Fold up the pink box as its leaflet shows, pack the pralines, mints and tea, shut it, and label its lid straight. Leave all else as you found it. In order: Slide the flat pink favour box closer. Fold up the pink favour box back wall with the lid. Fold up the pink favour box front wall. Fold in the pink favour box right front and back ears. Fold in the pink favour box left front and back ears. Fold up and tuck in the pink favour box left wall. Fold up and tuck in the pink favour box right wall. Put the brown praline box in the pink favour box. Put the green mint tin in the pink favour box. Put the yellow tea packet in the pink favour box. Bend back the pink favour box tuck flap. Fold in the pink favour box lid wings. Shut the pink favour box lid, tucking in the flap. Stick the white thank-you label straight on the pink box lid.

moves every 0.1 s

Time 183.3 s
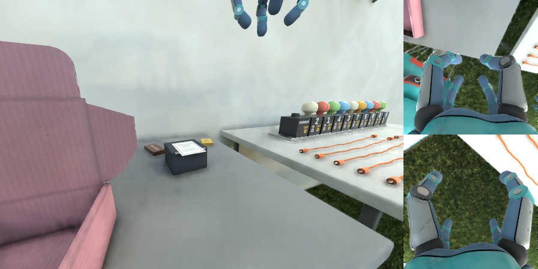C514 R658504302500600500598500521117t500435623i565500623m500565624r435500623e638465234 L523467305500600500516500599045t500529623i529500623m500470623r470500623e454431292 E510514

B502500518
B502500527
R499498500 B501501533
L499498499 B500503539
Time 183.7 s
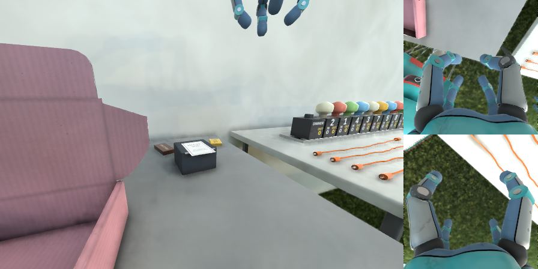C514 R658504302500600500598500521117t500435623i565500623m500565624r435500623e637465236 L523467305500600500516500599045t500529623i529500623m500470623r470500623e453431291 E510514

R499499500 B501504545
L499499500 B501505552
B501507558
B500508563
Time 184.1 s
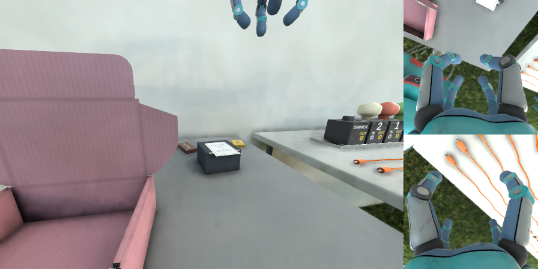C514 R658504302500600500598500521117t500435623i565500623m500565624r435500623e638465234 L523467305500600500516500599045t500529623i529500623m500470623r470500623e454432292 E510514

R499498500 B500511567
B501513571
R499499502 L499499501 B501515574
B499517574
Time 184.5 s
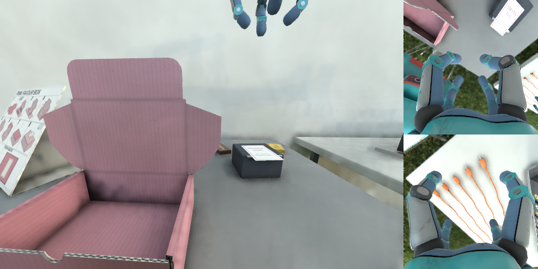C514 R658504302500600500598500521117t500435623i565500623m500565624r435500623e638465235 L523467305500600500516500599045t500529623i529500623m500470623r470500623e454431292 E510514

L500499499 B498520573
B498523575
R499499501 B498526578
L499499501 B498529581
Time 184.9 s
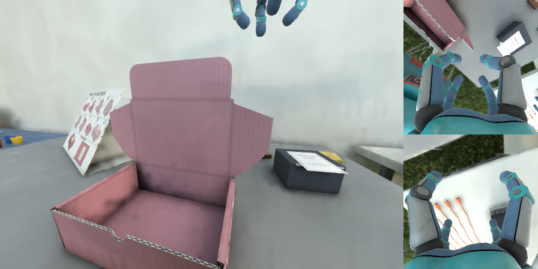C514 R658504303500600500598500521117t500435623i565500623m500565624r435500623e638465235 L523467305500600500516500599045t500529623i529500623m500470623r470500623e454432292 E510514

B499532581
B500535579
B501538577
B503541577
